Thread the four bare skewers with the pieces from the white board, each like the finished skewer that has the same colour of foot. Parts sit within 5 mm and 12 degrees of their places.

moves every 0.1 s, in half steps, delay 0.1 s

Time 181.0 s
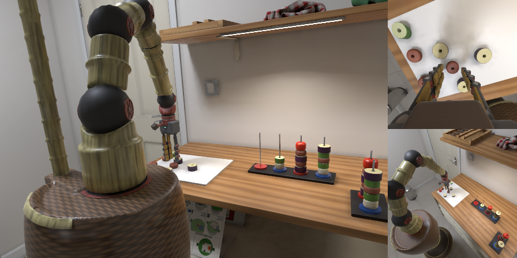C513 R465602559500600500571500429050e457451492

hold
hold
R502496496
R504496496
Re502498512
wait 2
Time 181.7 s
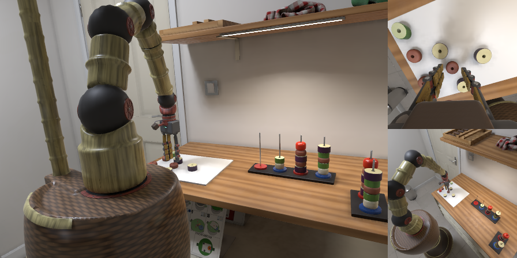C513 R466602559500600500571500429050e457451492

hold
R500512496
R500530498500500500492
R500538498
R500532498
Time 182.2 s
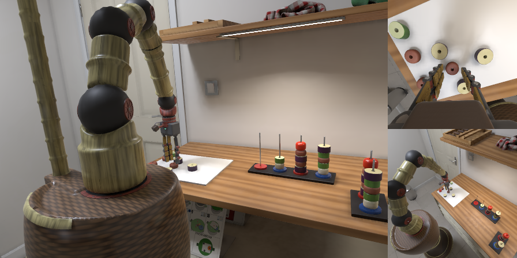C513 R466605559500600500571500429050e457453494

R500516496
hold
hold
hold
hold
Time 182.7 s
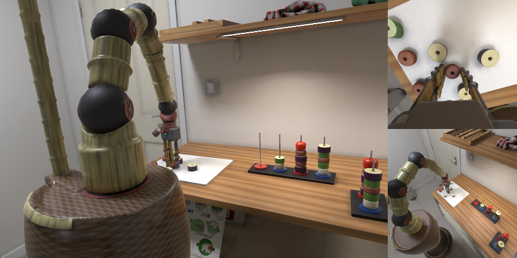C513 R466610559500600500571500429042e457456496

hold
hold
R502496498502500500497
hold
hold
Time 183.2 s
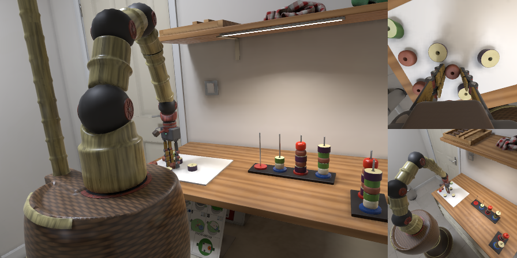C513 R466610559500600500571500429042e457456496

hold
hold
hold
R500478498
R504456496
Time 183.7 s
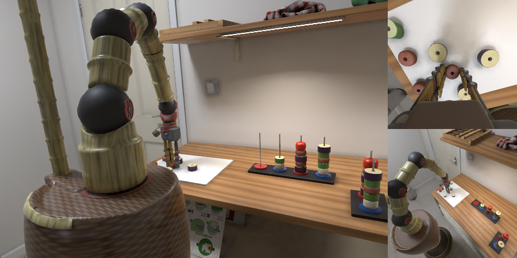C513 R466610559500600500571500429039e458456496

R520430491
R542418485
R570420480
R589434478498502500500
R599448475
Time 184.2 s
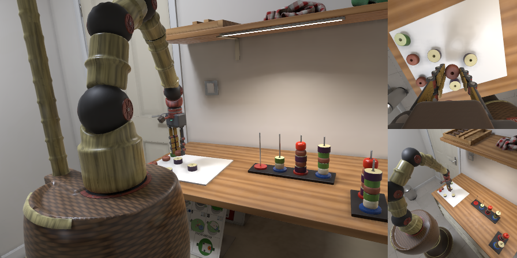C513 R476592556500600501571501429039e461445487

R603454475498502500500
R603458471
R605458471500502498500
R605458471500502498500
R605458473500504498500
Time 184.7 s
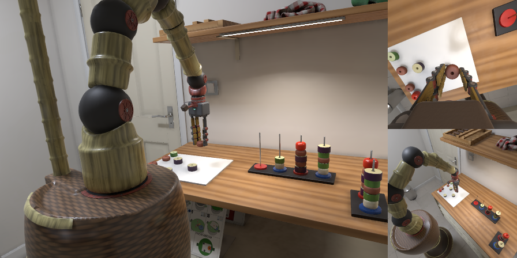C513 R503581549499600500569501428039e472440478

R605460473
R605460473
R605462471498502498500
R605462471498504498500
R607466473500504498500
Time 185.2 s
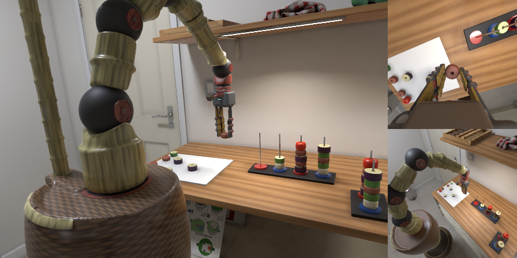C513 R531572542499600500568500426039e483438472

R607472471
R609476471500502498500
R609480471
R609486471500502500500
R607488471500504500500
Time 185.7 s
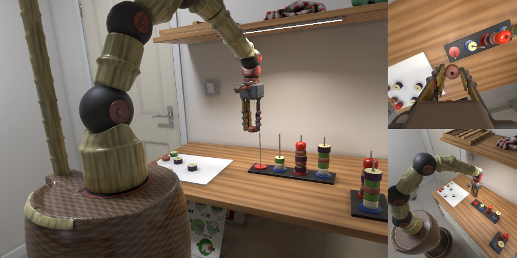C513 R560566535499600500566500425039e496441469

R599492473
R587494478
R564498482
R542496487
R518496494
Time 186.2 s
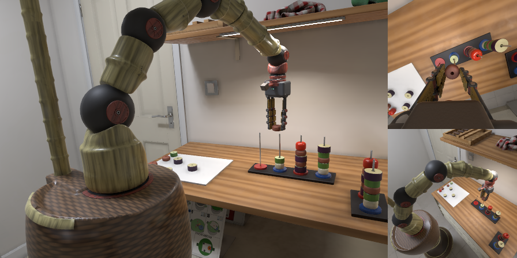C513 R583565530499600500565501424039e509449468

hold
hold
hold
hold
hold
R496498500
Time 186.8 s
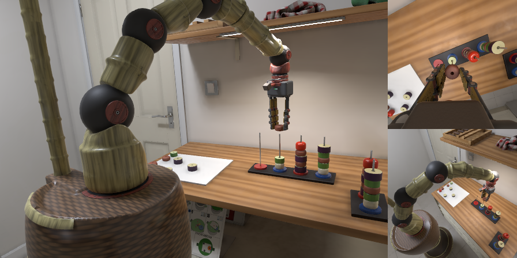C513 R584565529499600500565500424039e510450468

hold
hold
hold
R498508496
R498520496
R498532496
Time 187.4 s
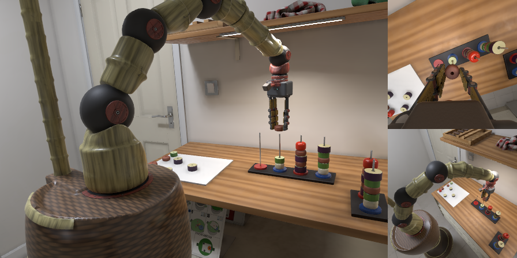C513 R584566529500600500565500424039e510450468

R498540498
R498560498
R498576500
R498584498
R498578498
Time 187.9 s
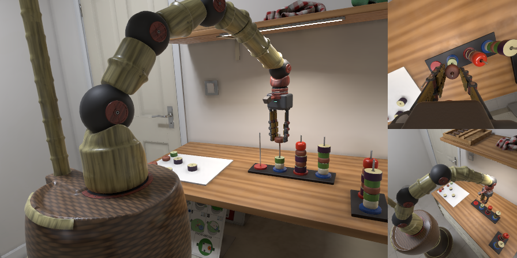C513 R584580529499600500565500424039e514457471

R498558498
R498536500
R498518498
R498508498500500498509
hold
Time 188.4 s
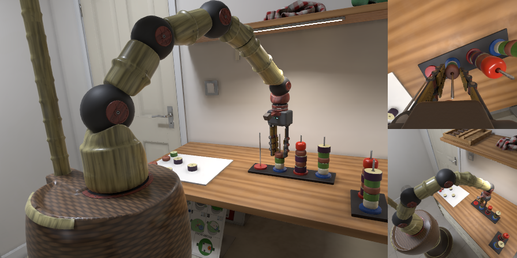C513 R584595529499600500565500424039e517464473

hold
hold
hold
hold
hold
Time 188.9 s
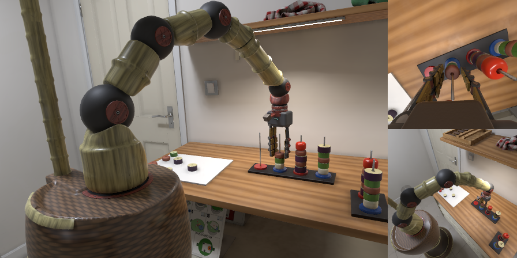C513 R584595529500600500565500424048e517464474

hold
R498478498
R498456498
R498424498
R496406498
R496390500
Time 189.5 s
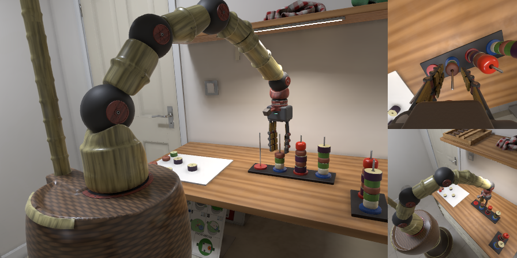C513 R584588529500600500565500424048e515460472

R488390504
R464406517
R439430534
R417464546
R405492552
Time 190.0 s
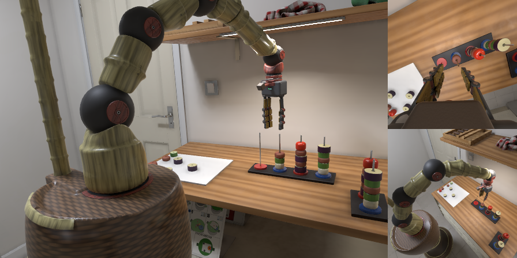C513 R577563533500600500565500424048e506447469

R403514554
R405518554
R405522552
R405522550502500502500
R407524550
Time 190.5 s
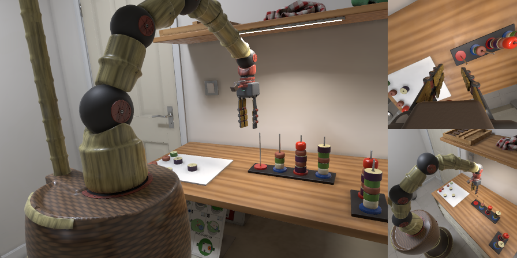C513 R553566548501600499565499424048e495445475

R407524550
R407526550
R407526550
R409526548
R409526548
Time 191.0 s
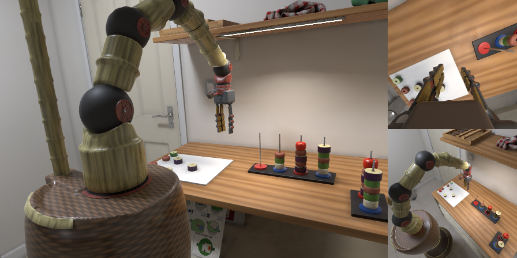C513 R528573562500600500565499424048e485447484

R409526550
R407526550
R407526550
R407526548
R409524550
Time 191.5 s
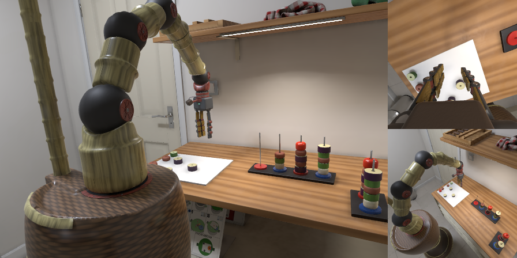C513 R504581577500600499565499424048e474453494

R409524550
R407526550
R407526550
R409530548
R413534548
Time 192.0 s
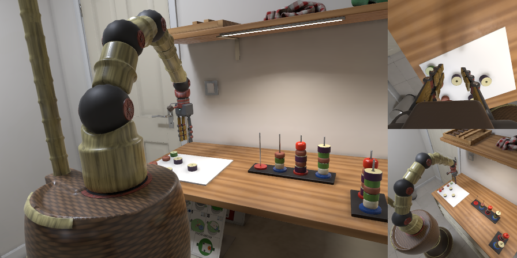C513 R479589591500600499565499424048e463461504

R425540540
R441542532
R464540517
R484530506
R496514500
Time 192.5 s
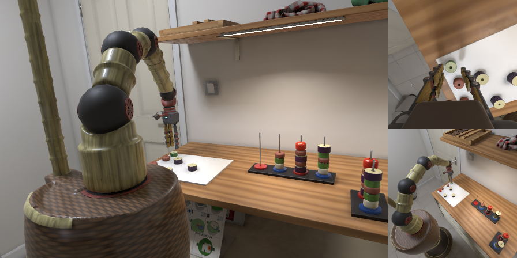C513 R462600602501600499565499424048e455473513

hold
R500496496
hold
hold
hold
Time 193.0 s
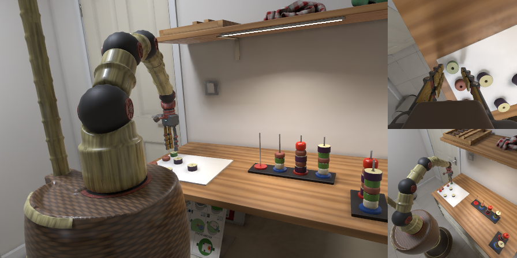C513 R461603602500600500565500424048e454475513

R502496496
R504496496
hold
hold
R500494496
hold
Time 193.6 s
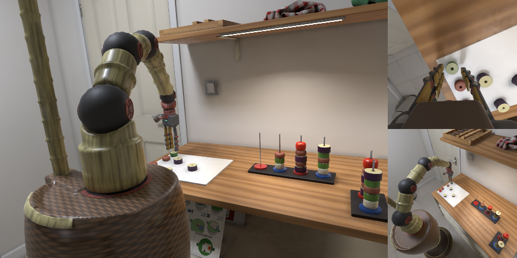C513 R462603602500600500565500424048e455475513

R500504496
R502520498
R502532498500500500492
R500532498
R500522498
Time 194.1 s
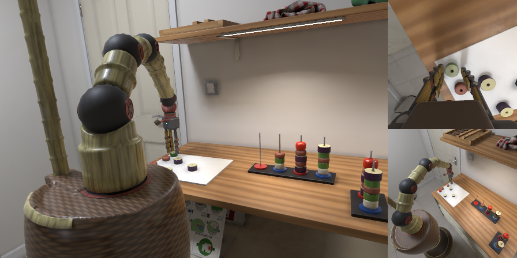C513 R462608602500600500565500424048e455478515

hold
hold
R500494496
hold
hold
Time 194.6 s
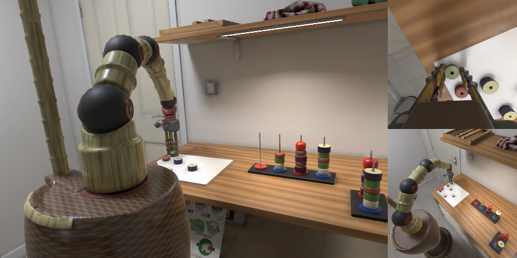C513 R462610602500600500565500424040e455480515

hold
hold
R500496496500500500497
hold
hold
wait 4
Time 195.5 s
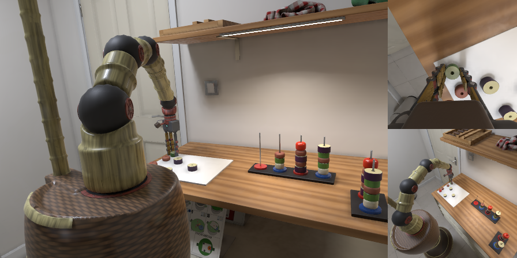C513 R462610602500600500565500424038e455480515

R502478498
R506458494
R526436483
R547428467
R569432456
R583444450
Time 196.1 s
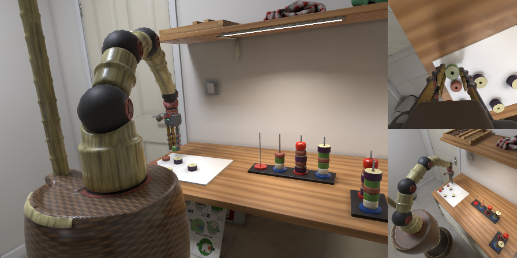C513 R466600599500600500565500424038e457471511

R589456448
R589460446
R589460444
R589460446
R591460446
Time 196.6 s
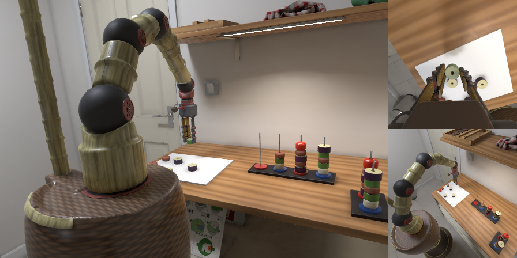C513 R489588586500600500565501424038e468458500

R591462444
R591460446
R591460446
R591460446
R589462444
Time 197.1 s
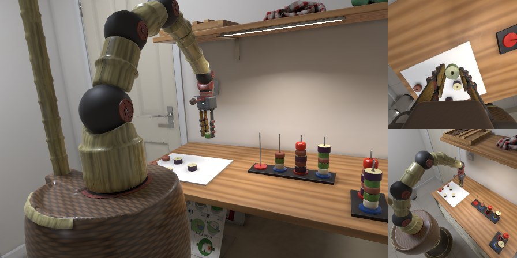C513 R513579572500600501565501424038e478450490

R589462444
R591464444
R593468444
R593470444
R593474444
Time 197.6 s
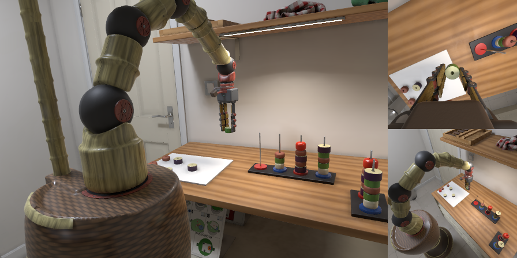C513 R536570557499600500565501424038e488446480

R593478444
R593482442
R595486442
R595490442
R593494444
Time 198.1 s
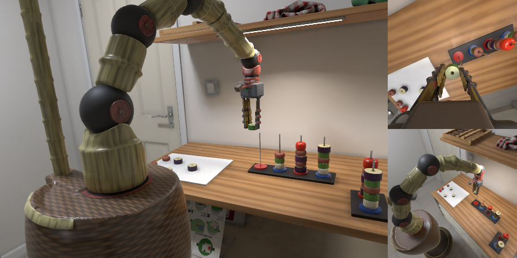C513 R561565543499600500565501424038e499446473

R585496448
R573496454
R553496465
R535496477
R516496488
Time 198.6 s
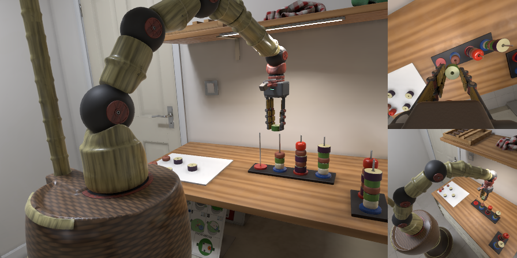C513 R582565530499600500565501424038e509449468

hold
hold
hold
hold
hold
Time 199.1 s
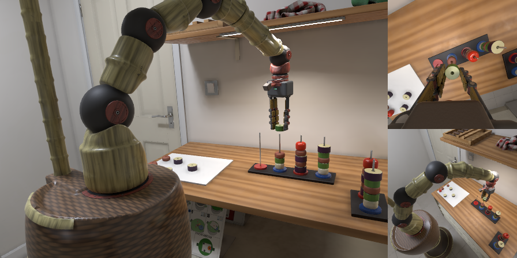C513 R584565529500600500565500424038e510450467

R496496500
hold
hold
hold
R496508498
R494518498
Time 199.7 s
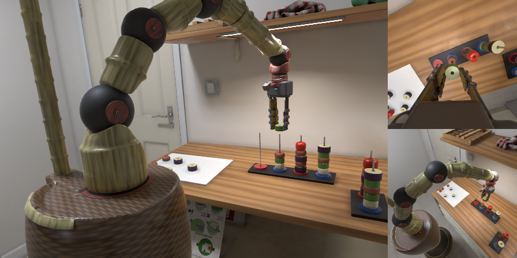C513 R584565529500600500565500424038e510450467

R494528498
R498530500
R498546498
R498560498
R498568498
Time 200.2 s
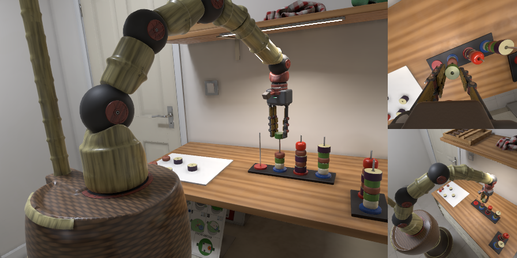C513 R583575529500600500565500424038e512453469

R498562500
R498548498
R498532498
R498514498
R498504498500500498516
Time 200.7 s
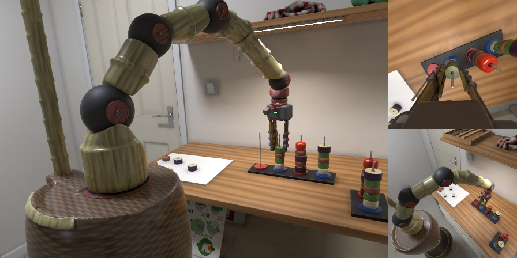C513 R583589529500600500565500424038e515461472

R498498498
hold
hold
hold
hold
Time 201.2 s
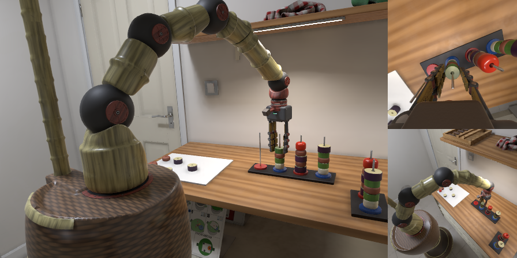C513 R583590529500600500565500424047e515461472

hold
hold
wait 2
R498480498
R498458498
R498426498
